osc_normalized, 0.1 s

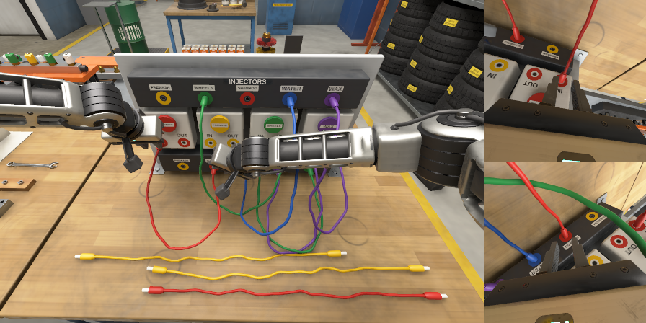R 531 59 106, 52 42 -74, 3 86 51, 25. L 541 233 186, 53 2 -85, -5 100 -1, 25. Base. Head 0 46. Camera 121 0 554, 70 0 -72, 0 -100 0

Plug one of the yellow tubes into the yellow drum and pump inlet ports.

[-0.090, -0.054, 0.084, -0.066, 0.023, -0.031, 0.54, -0.033, 0.015, 0.020, 0.007, -0.009, 0.062, 0.54, 0.000, 0.000, 0.000, 0.000, 0.000]
